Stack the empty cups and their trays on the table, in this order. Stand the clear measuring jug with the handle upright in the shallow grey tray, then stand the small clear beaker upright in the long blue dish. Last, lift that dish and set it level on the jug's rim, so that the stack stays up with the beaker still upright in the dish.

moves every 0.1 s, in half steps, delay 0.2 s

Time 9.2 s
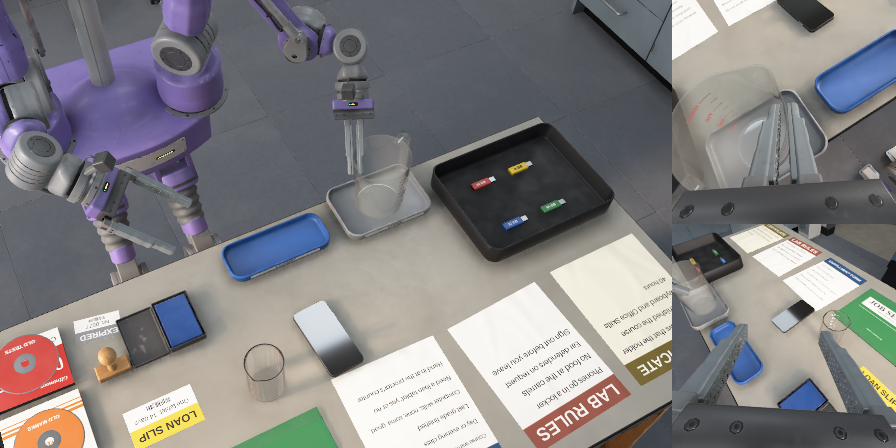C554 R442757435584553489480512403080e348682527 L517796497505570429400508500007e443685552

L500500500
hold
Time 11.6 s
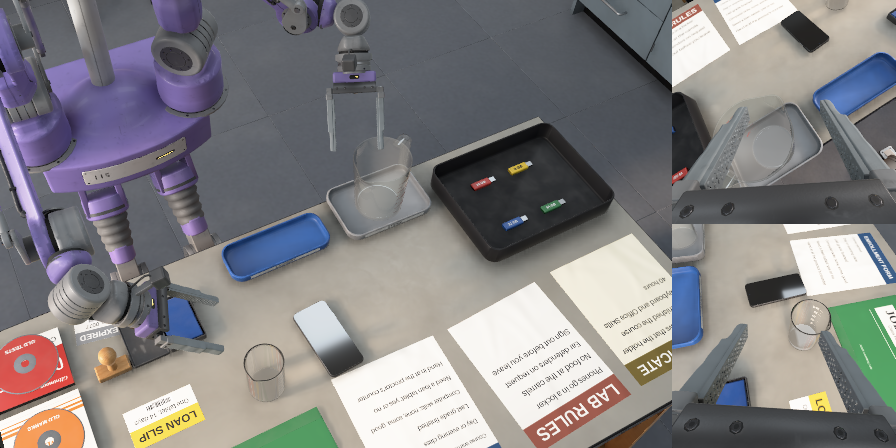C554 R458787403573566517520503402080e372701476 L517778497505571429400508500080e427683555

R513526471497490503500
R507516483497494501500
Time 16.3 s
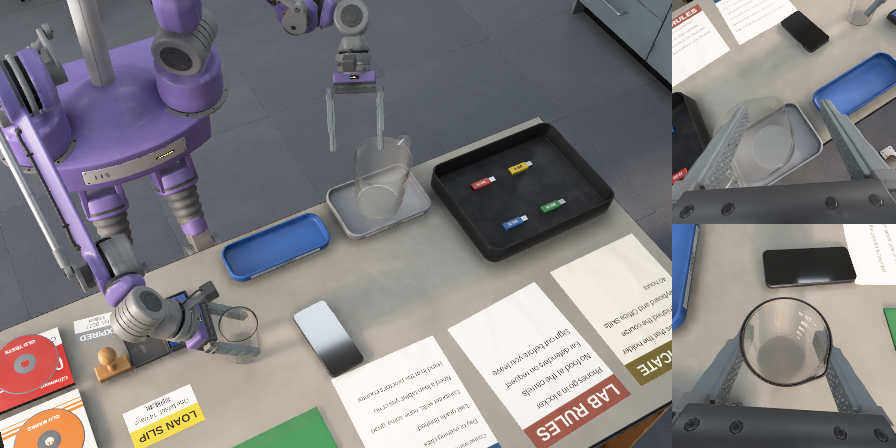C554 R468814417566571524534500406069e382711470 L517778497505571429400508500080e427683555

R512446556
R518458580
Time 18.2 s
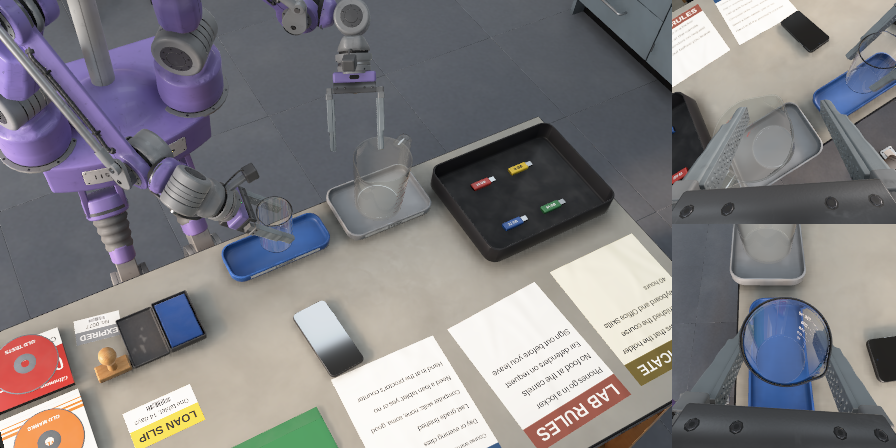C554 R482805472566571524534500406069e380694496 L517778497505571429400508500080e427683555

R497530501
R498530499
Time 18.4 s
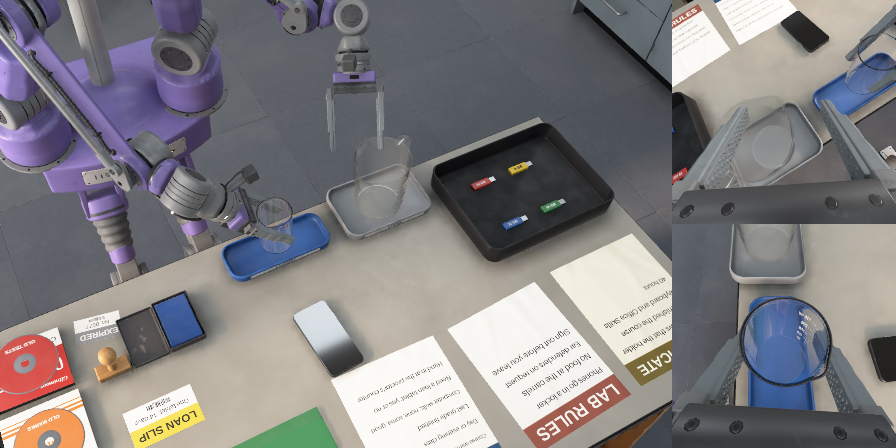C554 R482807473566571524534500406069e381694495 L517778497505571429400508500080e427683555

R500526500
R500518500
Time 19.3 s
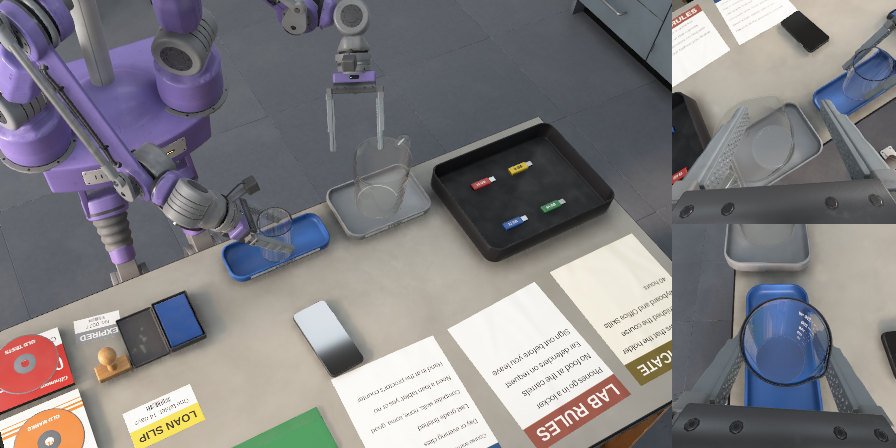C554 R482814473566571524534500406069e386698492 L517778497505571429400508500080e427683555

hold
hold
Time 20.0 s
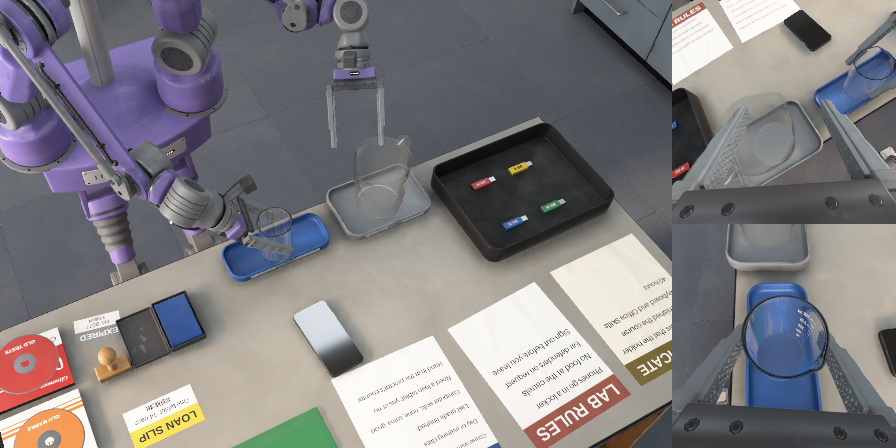C554 R480812472566571524534500406080e384697492 L517777500507571430400508497080e426683556

R450446480 L510468575500480500500
R443444482500498500500 L511466583500478500500
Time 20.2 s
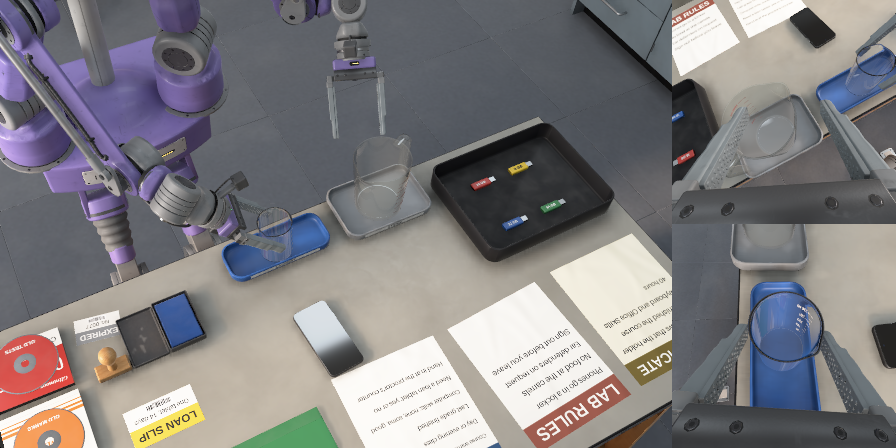C554 R476808471566571524534500406080e381694494 L518774505511571430401508492080e423683556

R440452488500496500460 L512466586500478500500
R446480507501490498460 L511470577500480500500
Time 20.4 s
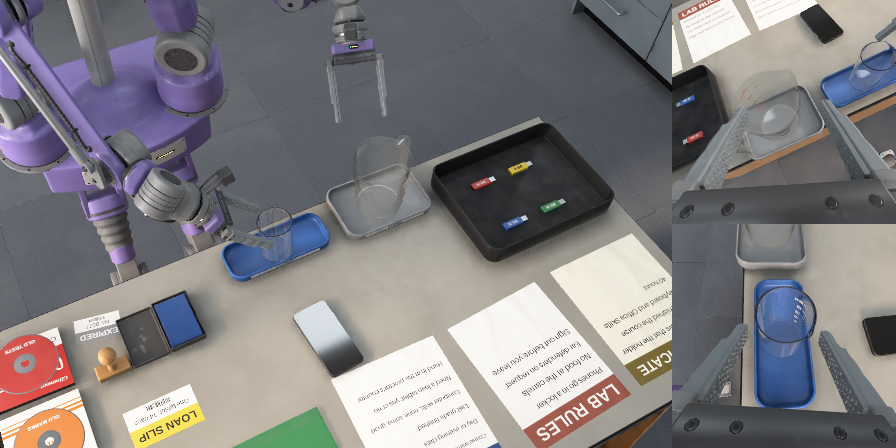C554 R470802469566571524534500406080e374691497 L519770514516570431401508485080e418683555

R455508523501484498460 L510474564500482500500
R467518524500484500460 L508480546500486500500
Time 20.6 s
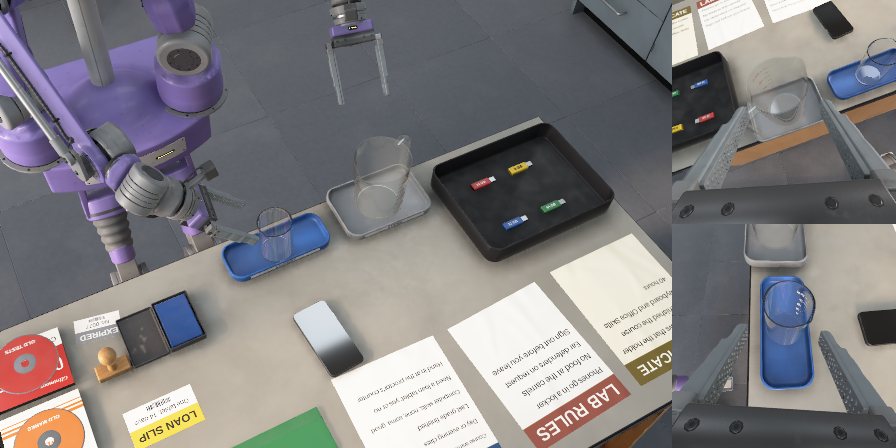C554 R463797468566571525536500407079e368688501 L521767523522570432403508477080e414684553

R478518519500488500461 L505488532500492500500
R489510511500494500500 L504494519500496500500
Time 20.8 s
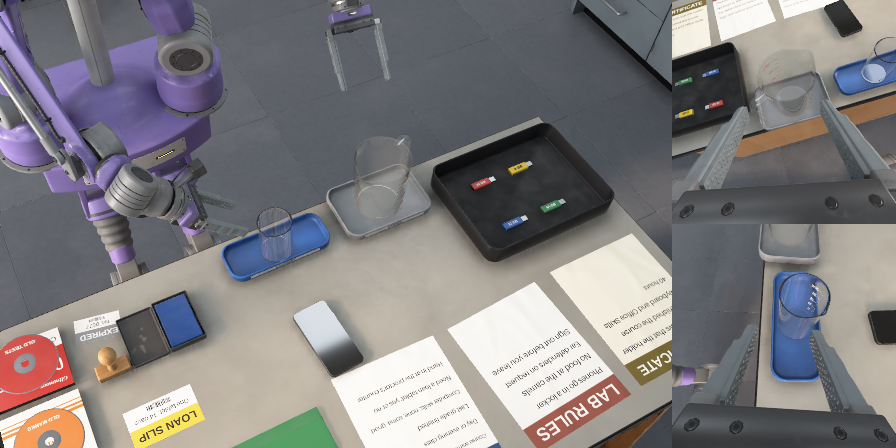C554 R459799471565570529542500409051e367687501 L522764530526570434405507471080e412685551

L503496510
L501498503502498501500
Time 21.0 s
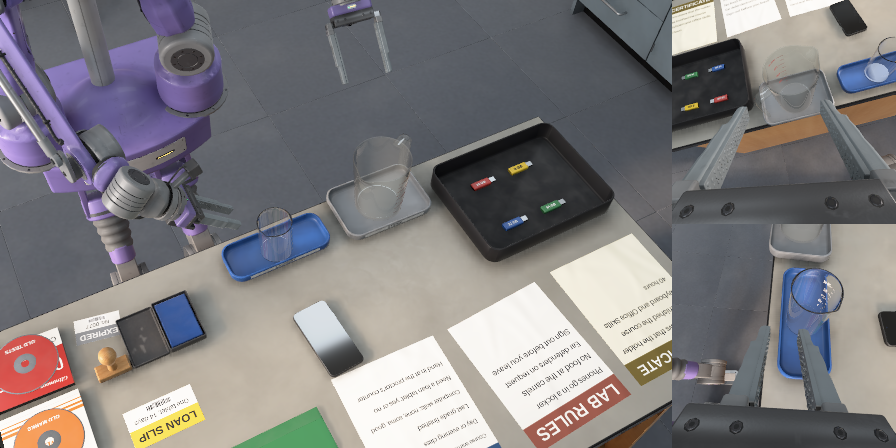C554 R457801473564570532545499411023e367688501 L522763533528570434405507468080e411685550

hold
L500500500500500500500
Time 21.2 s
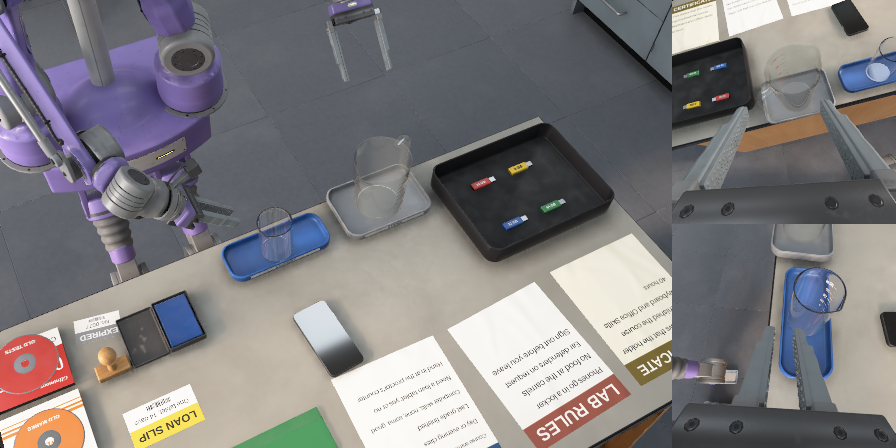C554 R457801473563570532545499411020e367688501 L522763533528570434406507468080e411685550

hold
R500502500
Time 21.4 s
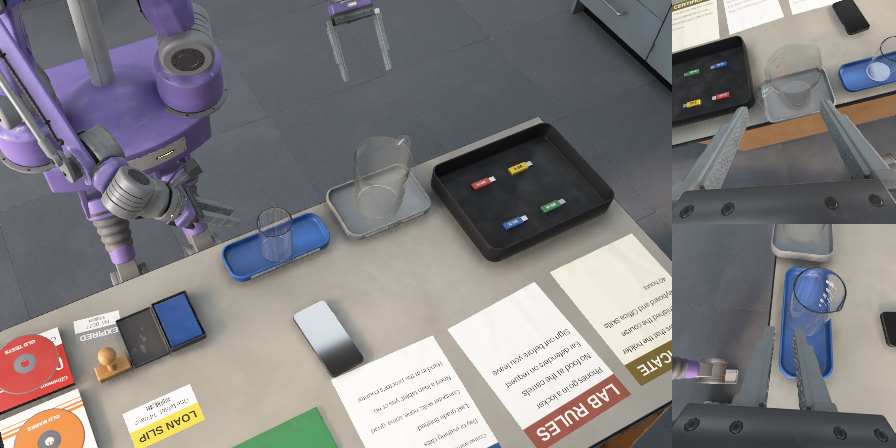C554 R457801473563570532545500411020e367688501 L522763533528571435406507467080e410685550

R504512501
R509526504500498500500
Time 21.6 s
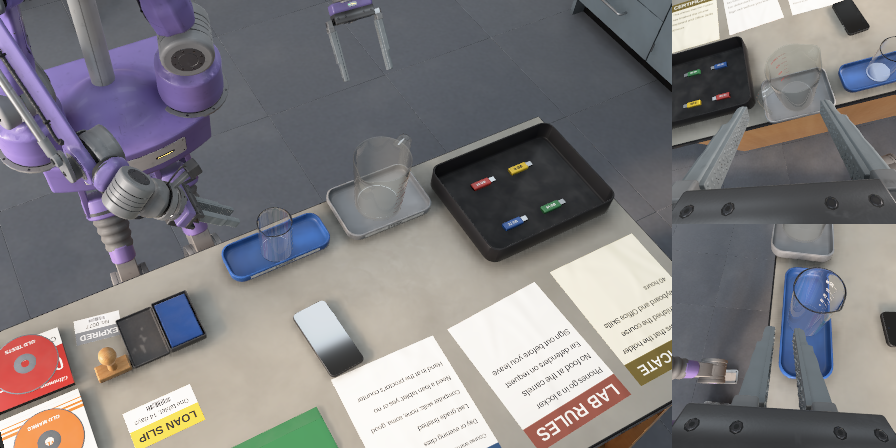C554 R457801473563571532545500411020e367688501 L522763533528570435406507467080e411685550

R516544508
R522558511
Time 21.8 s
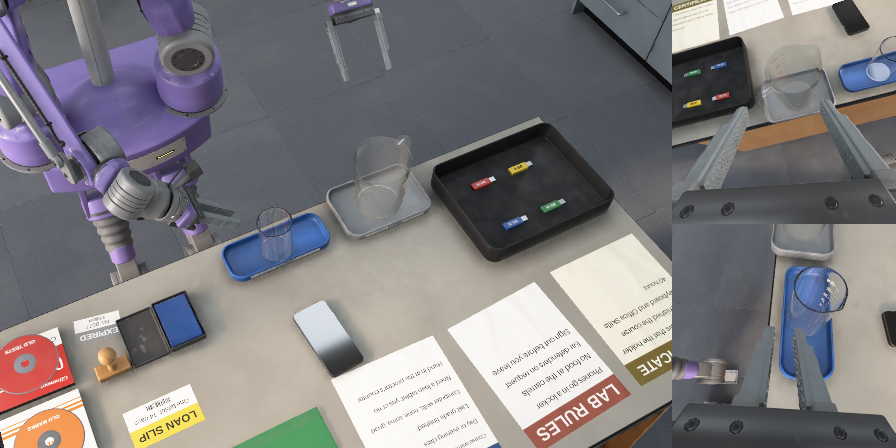C554 R457802473563570532546500411020e368688500 L522762533528570435406507467080e411685550

R521562512
R516558508501500503500
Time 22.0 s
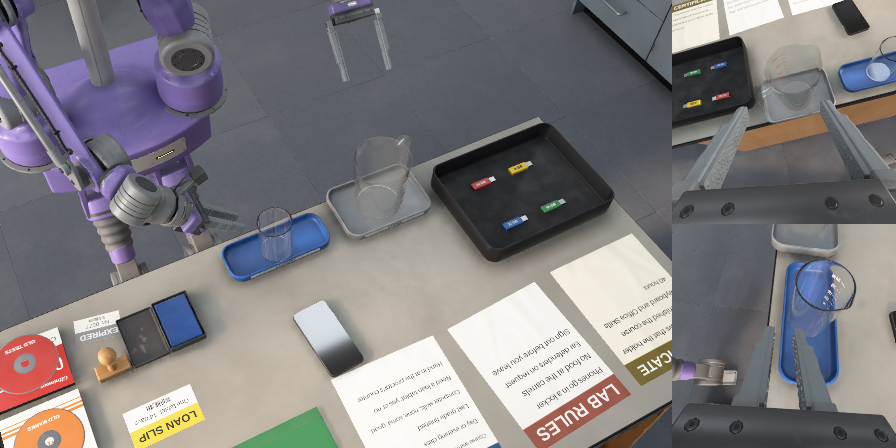C554 R459808474563570533546500411020e372690497 L522763533528570435406507467080e411685550

R509548505
R506538502
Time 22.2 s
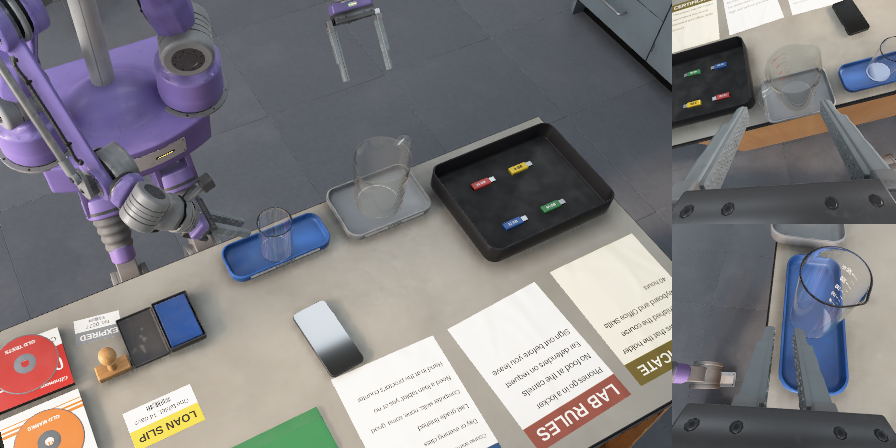C554 R462815475563570533546500411020e377694492 L522763533528570435406507467080e411685550

R502528501
R500518500
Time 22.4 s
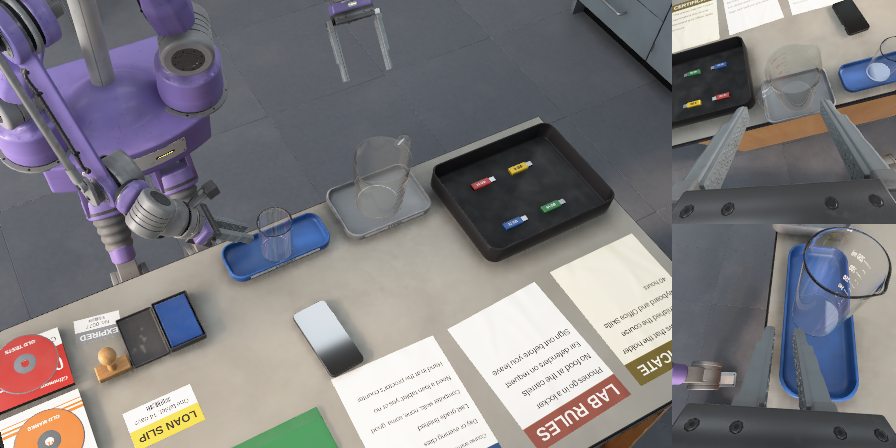C554 R462820476563571533546501411020e382697489 L522763533528570435406507467080e411685550

R500510500
hold
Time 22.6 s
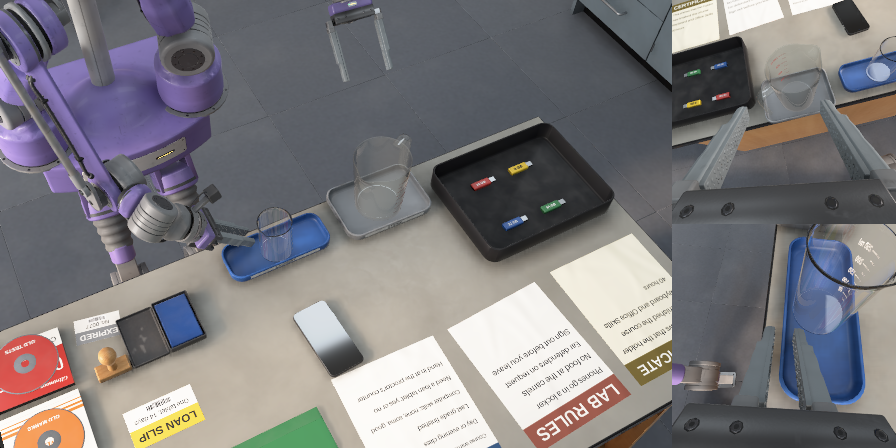C554 R463822476563571533546501411020e384699487 L522763533528570435406507467080e411685550

R500500500
R500498500500500500480
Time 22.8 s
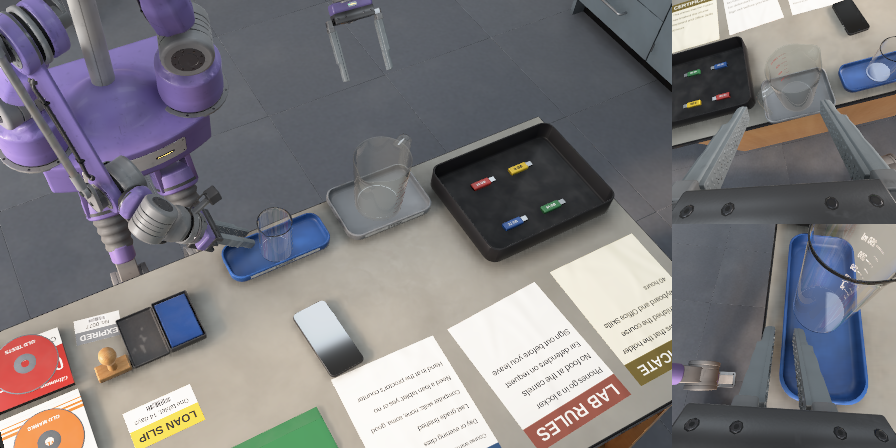C554 R463823476562571533546501411020e385700486 L522763533528570435406507467080e411685550

hold
R500500500
hold
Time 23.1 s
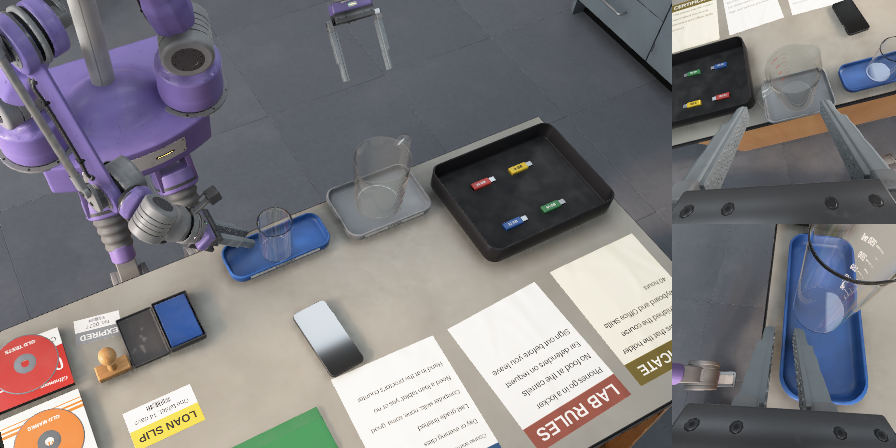C554 R463823476562571533546501411020e385700486 L522763533528570435406507467080e411685550

hold
hold
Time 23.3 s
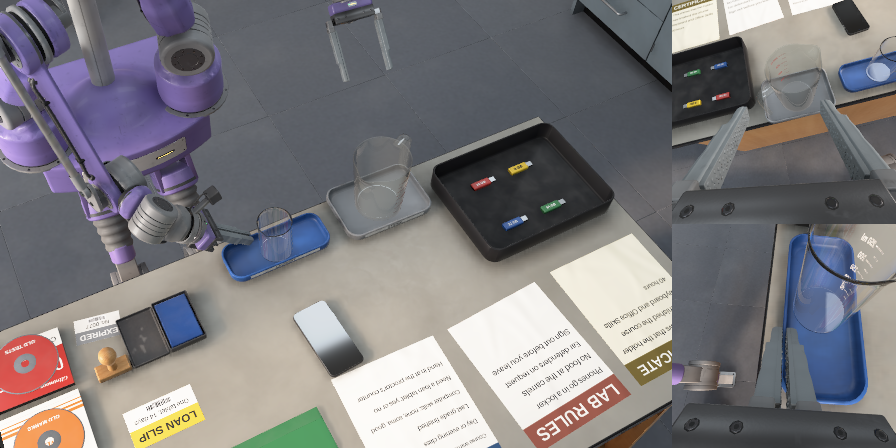C554 R463823476562571533546501411003e385700486 L522763533528570435406507467080e411685550

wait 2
R500488500
R500474500
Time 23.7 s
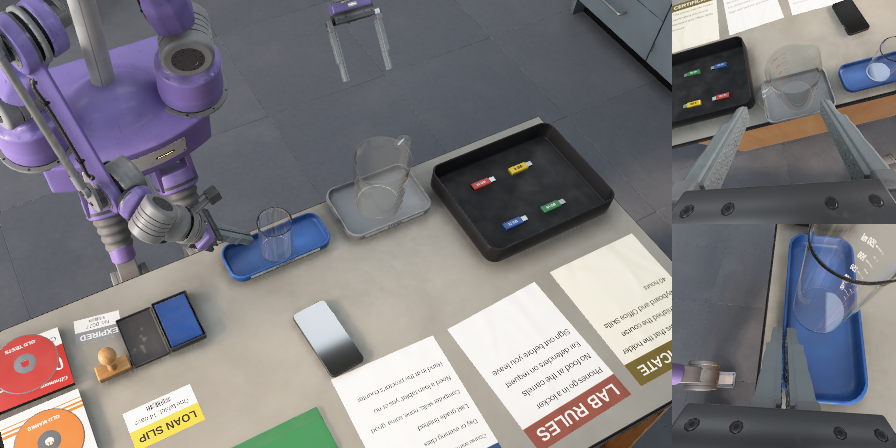C554 R463823476562571533546500411003e385700486 L522763533528570435406507467080e411685550

R499458502 L500500500
R501442503
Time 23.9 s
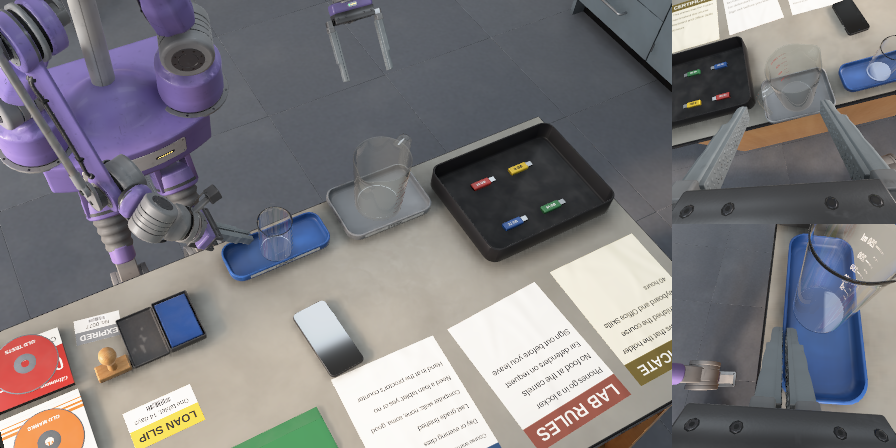C554 R463821476562571533546501411003e384700487 L522763533528570435406507467080e411685550

R503426503
R507418505
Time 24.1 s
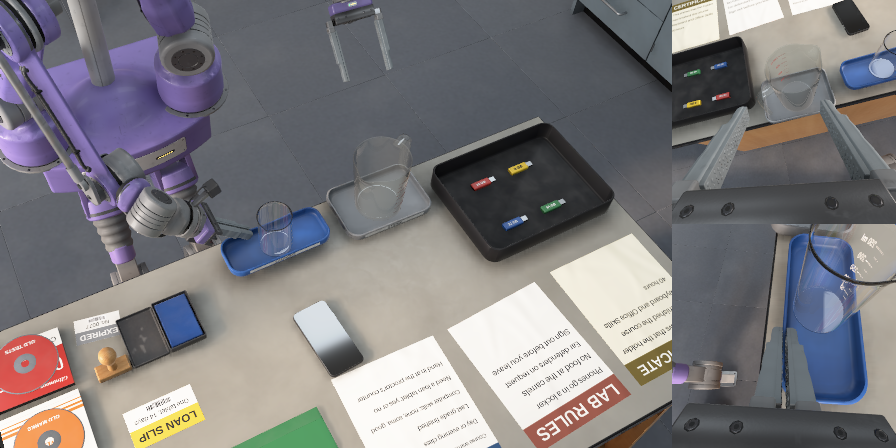C554 R463816476562571533546501411003e381697490 L522763533528570435406507467080e411685550

R512416507
R519416512
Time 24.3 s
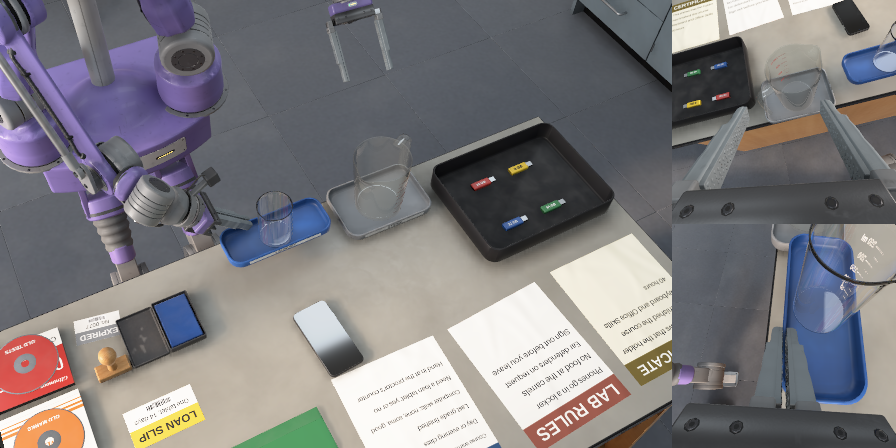C554 R463808476562571533546501411003e376692495 L522763533528570435406507467080e411685550

R528420517
R535426520
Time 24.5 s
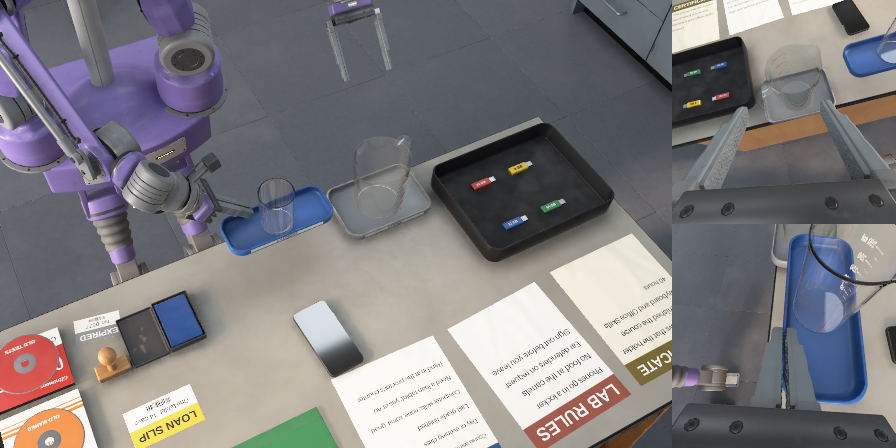C554 R465799477562571533546501411003e370689500 L522763533528570435406507467080e411685550

R546434526
R556444532
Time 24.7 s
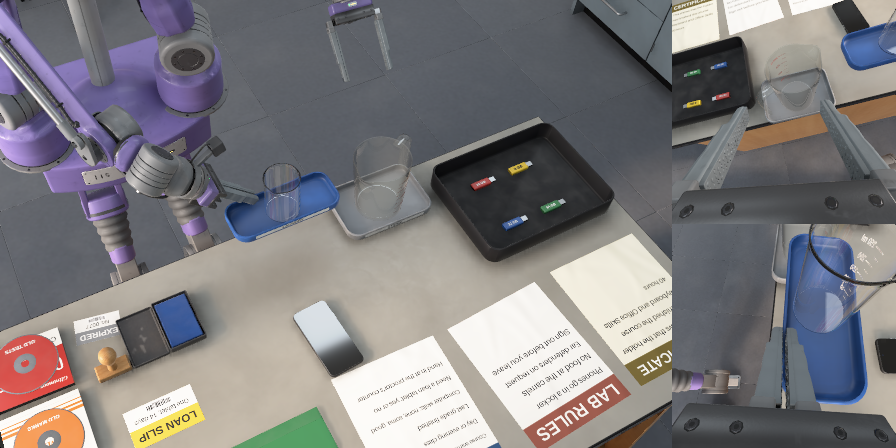C554 R468790479562571533546501411003e365686505 L522763533528570435406507467080e411685550

R564458540
R568470541
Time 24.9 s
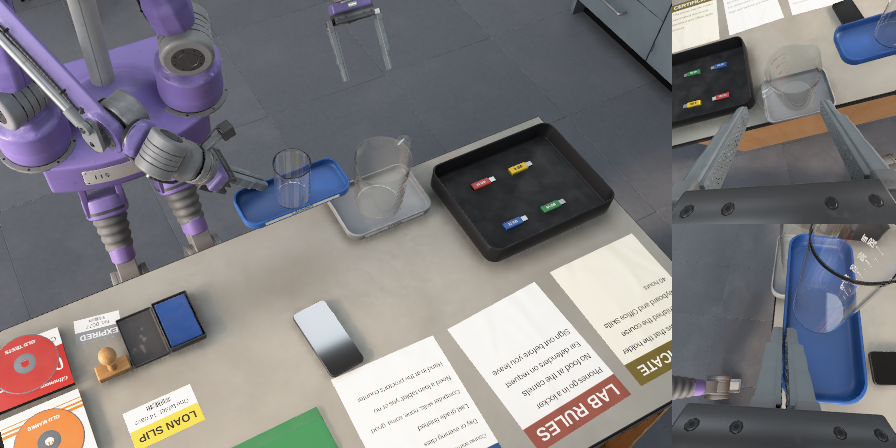C554 R473783482562571533546501411003e363685508 L522763533528570435406507467080e411685550

R571478543
R573484543
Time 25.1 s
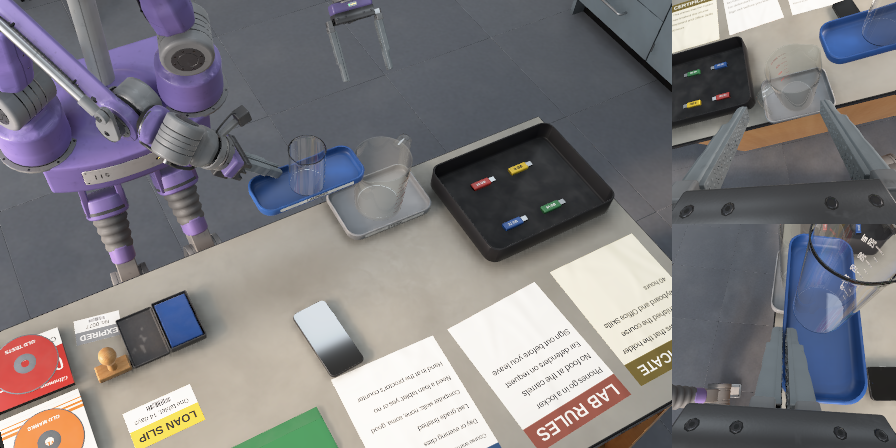C554 R480779487562571533546501411003e363685508 L522763533528570435406507467080e411685550

R573488543
R573492543
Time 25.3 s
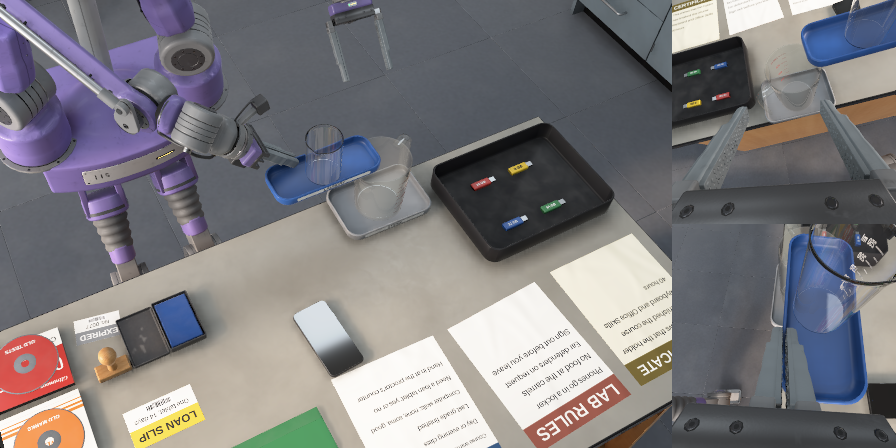C554 R488777491562571533546501411003e366686508 L522763533528570435406507467080e411685550

R573494543
R571498543
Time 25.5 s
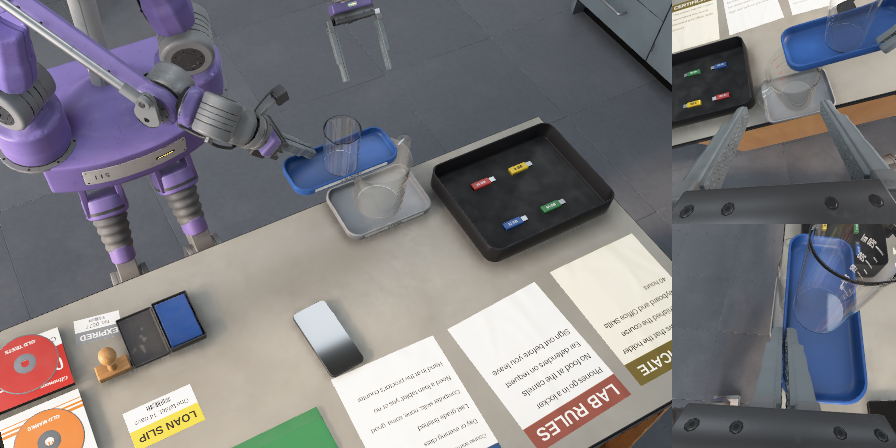C554 R496776496562571533546501411003e370687507 L522763533528570435406507467080e411685550

R563502537
R552502531
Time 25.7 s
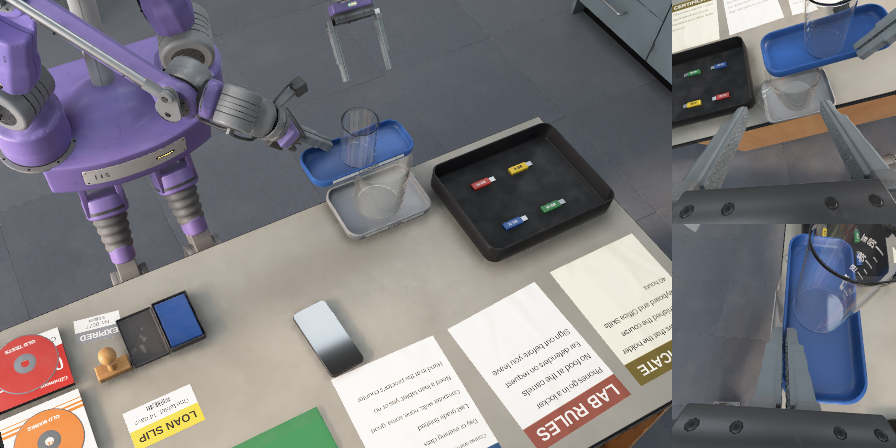C554 R505776500562571533546501411003e375688506 L522763533528570435406507467080e411685550

R536502523
R524502516
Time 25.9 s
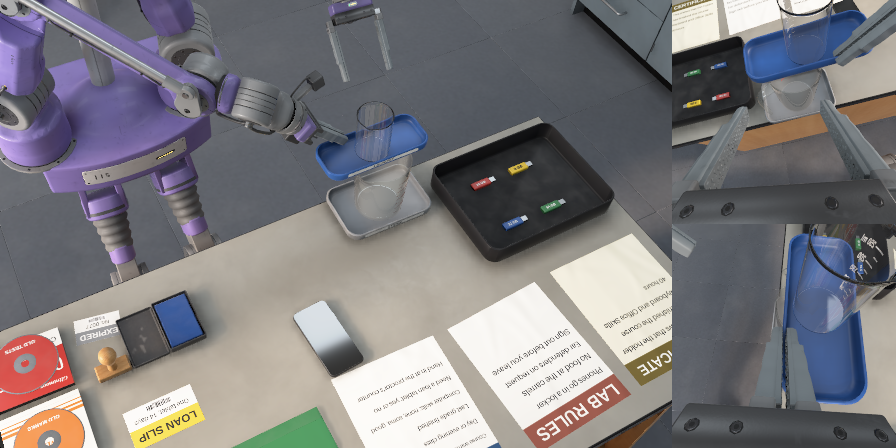C554 R511776504562571533546501411003e380690506 L522763533528570435406507467080e411685550

R512500507
hold
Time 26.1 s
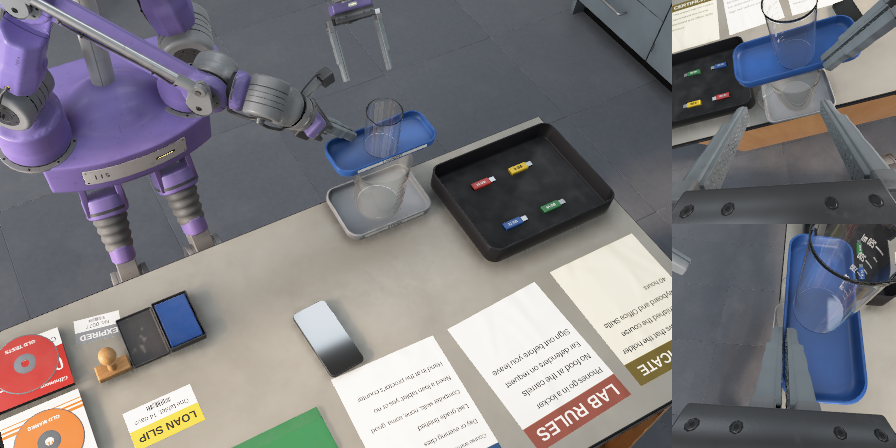C554 R515777506562571533546501411003e383692506 L522763533528570435406507467080e411685550

R500498500499500497500
hold
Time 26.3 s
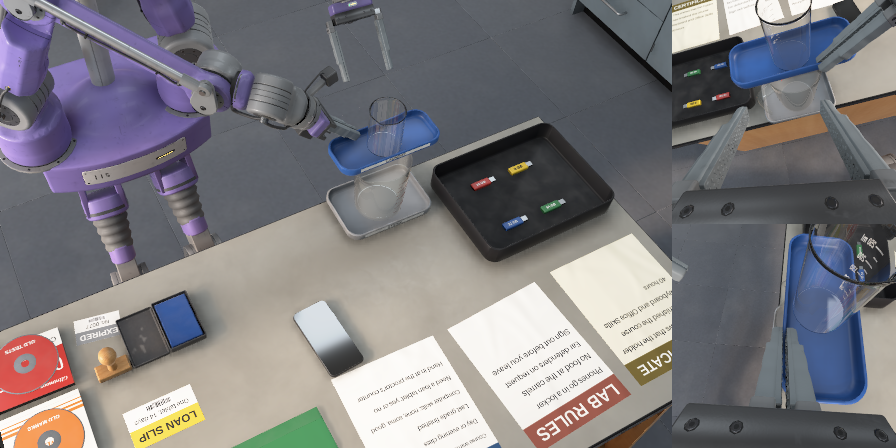C554 R516777507562571533546501411003e385692506 L522763533528570435406507467080e411685550

hold
R498508499
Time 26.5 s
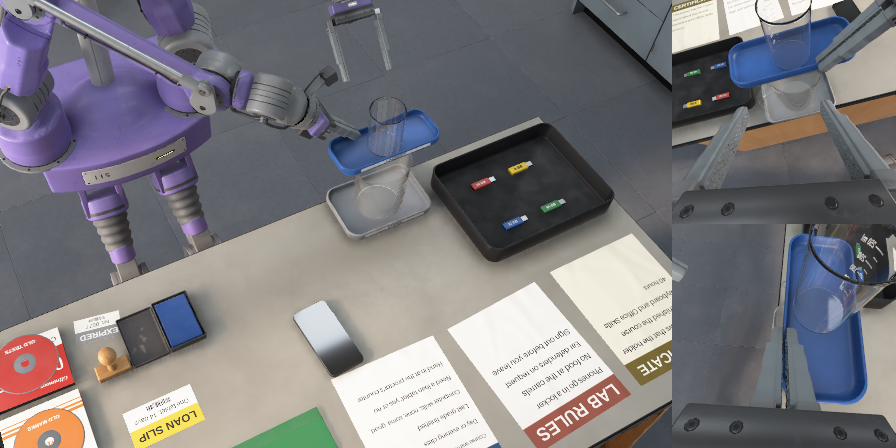C554 R516777507563571533546500411003e385692506 L522763533528570435406507467080e411685550

R498516499
R501524498
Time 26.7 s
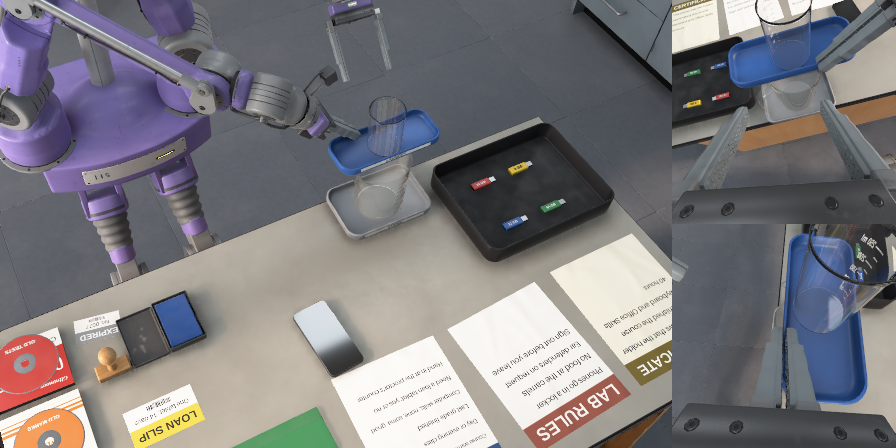C554 R516777507563571533546500411003e384692507 L522763533528570435406507467080e411685550

R501530498500502500500
R501530498
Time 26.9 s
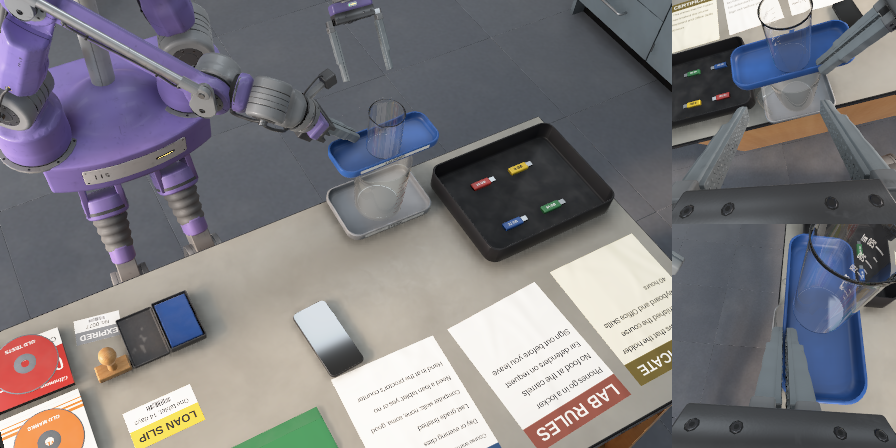C554 R516779507563571533546500411003e385692506 L522763533528570435406507467080e411685550

R500524500500500500500
R500516500
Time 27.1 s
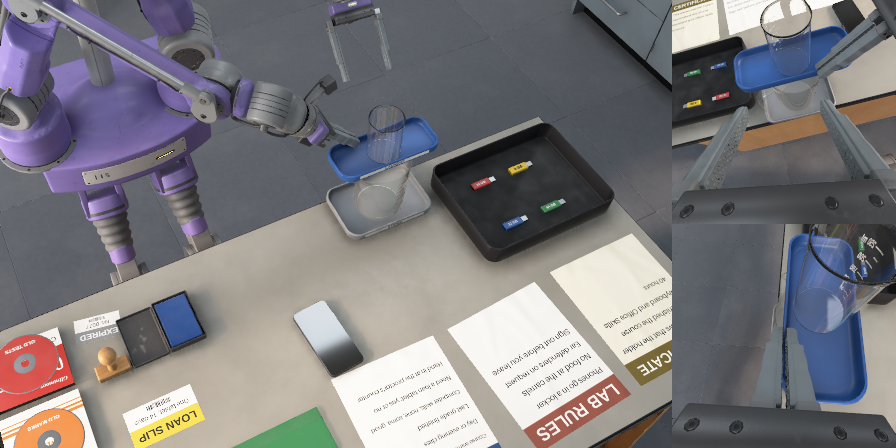C554 R516783507563571532545500411003e387693506 L522763533528570435406507467080e411685550

R500510500
hold
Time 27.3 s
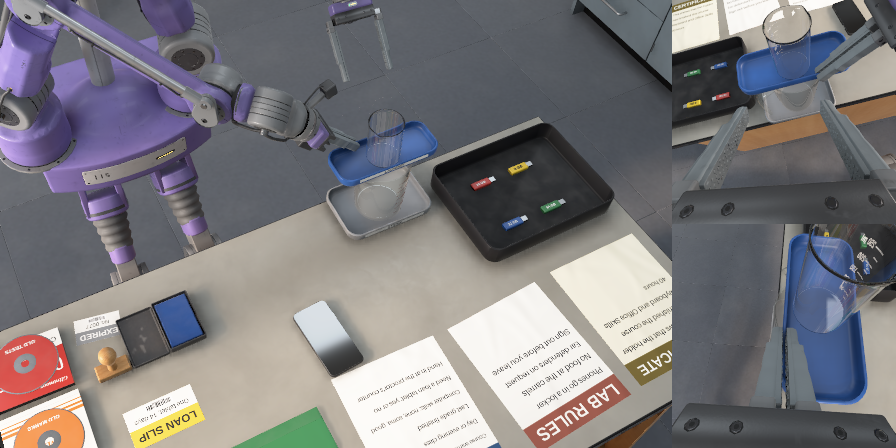C554 R516785507563571532546500411003e388694506 L522763533528570435406507467080e411685550

hold
hold
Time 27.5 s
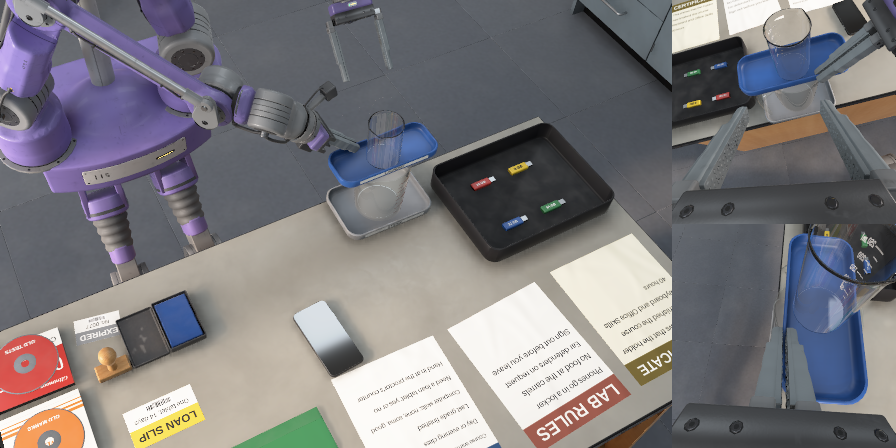C554 R516786507563571532546500411003e389694505 L522763533528570435406507467080e411685550

R500500500502500501517
hold
hold
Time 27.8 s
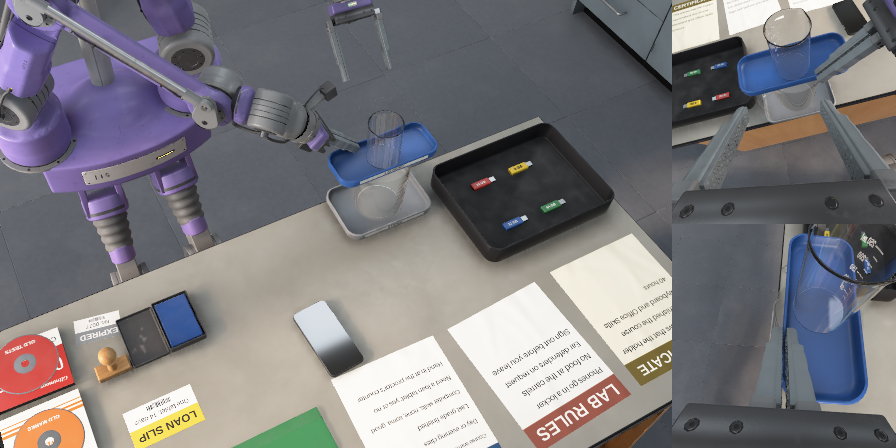C554 R516786507563571532546500411003e388694505 L522763533528570435406507467080e411685550

hold
hold
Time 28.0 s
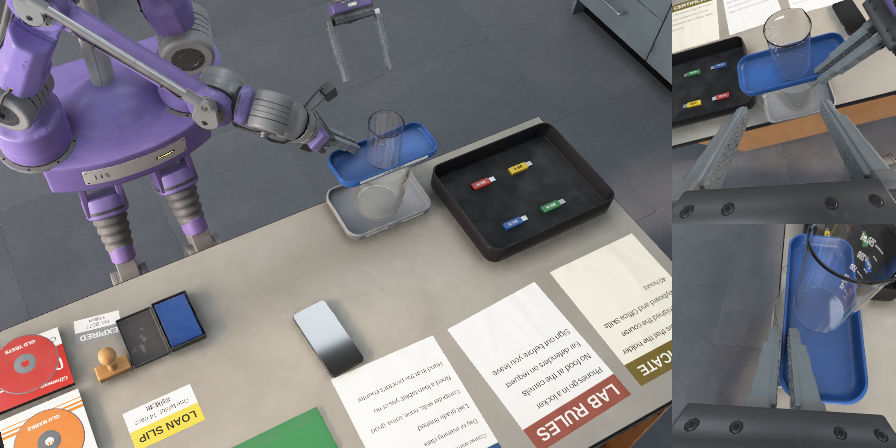C554 R516786507563571533546501411015e389694505 L522763533528570435406507467080e411685550

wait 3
R500488500
R498474499
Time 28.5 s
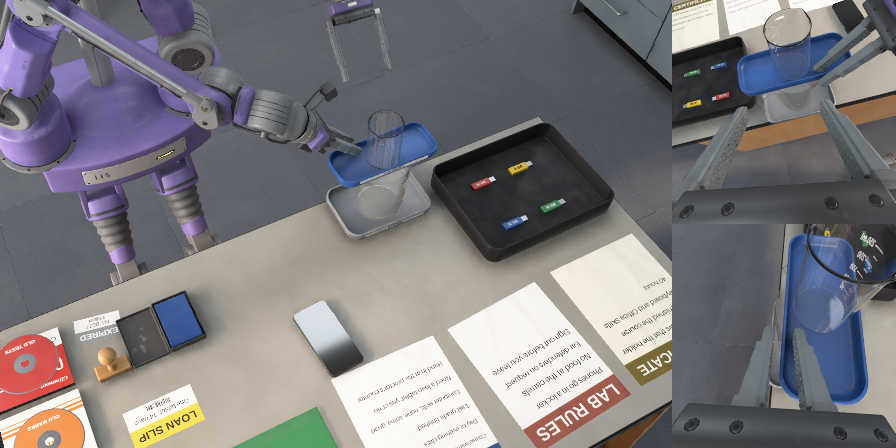C554 R516786507563571533546501411020e389695505 L522763533528570435406507467080e411685550

R495458496
R488446493
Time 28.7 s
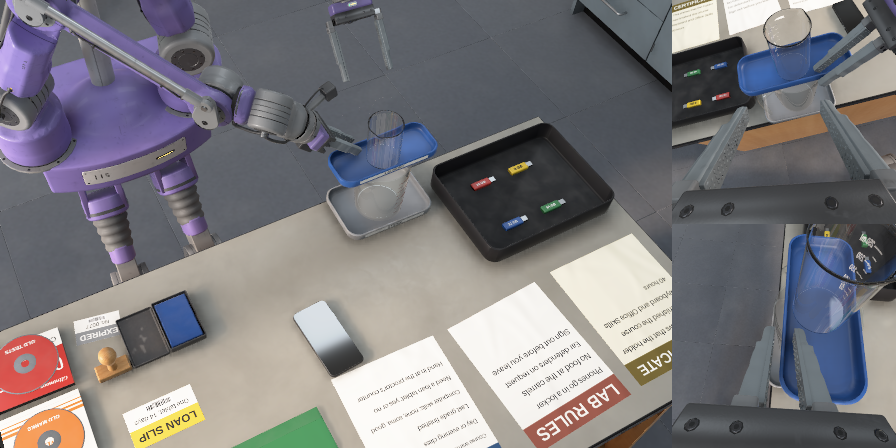C554 R516785507563571533546501411020e388694505 L522763533528570435406507467080e411685550

R470434484
R452426475
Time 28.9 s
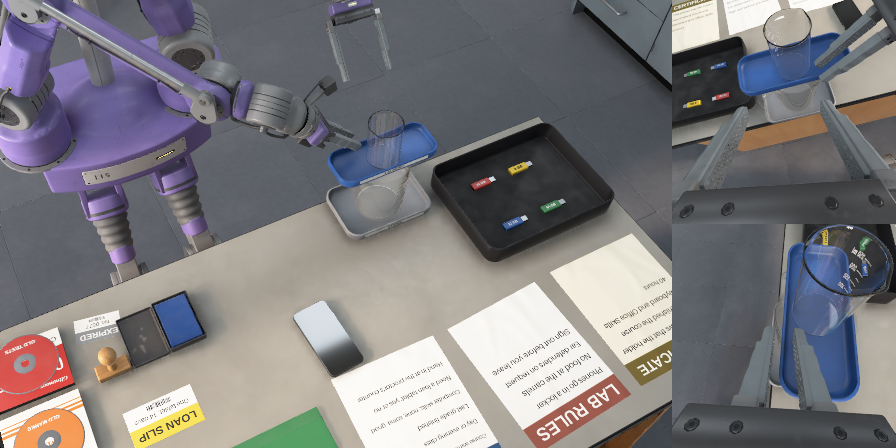C554 R516780506563571533546501411020e386693506 L522763533528570435406507467080e411685550

R441422469
R438424467500500500540
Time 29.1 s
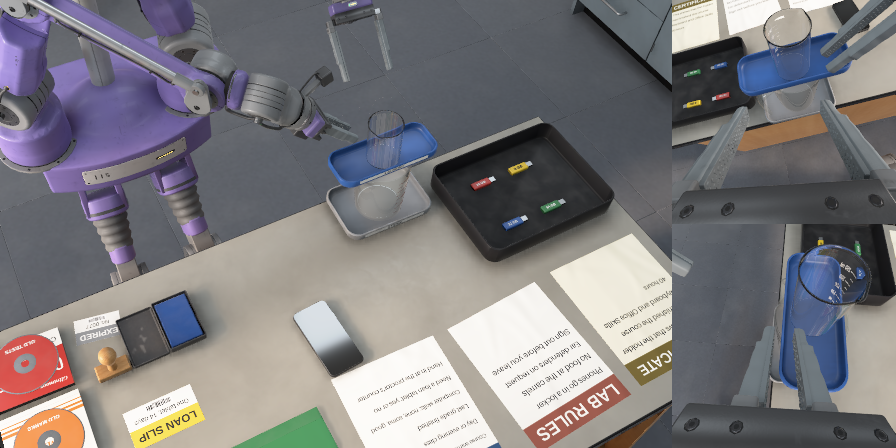C554 R513773505562571533546501411020e381691507 L522763533528570435406507467080e411685550

R441428469500500500540
R451436472500500500540
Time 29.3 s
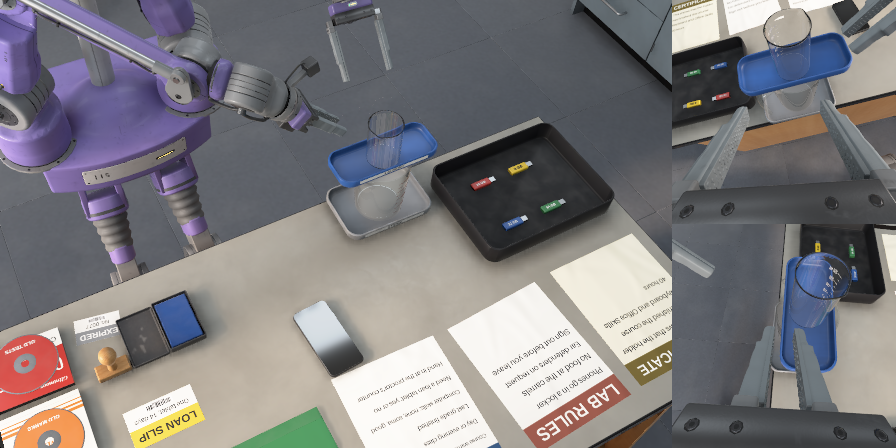C554 R506765502563571533546501411020e373687508 L522763533528570435406507467080e411685550

R461450479500500500540
R472464485500500500533
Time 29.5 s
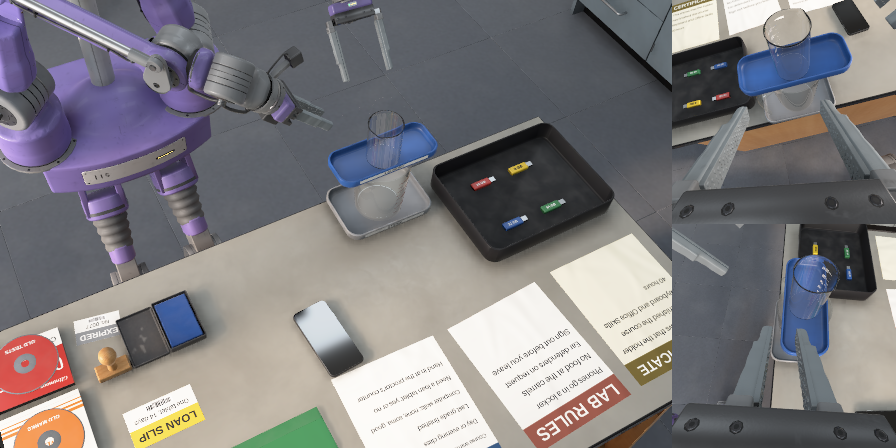C554 R500757498562571533546501411032e366685510 L522763533528570435406507467080e411685550

R482478491
R491490495
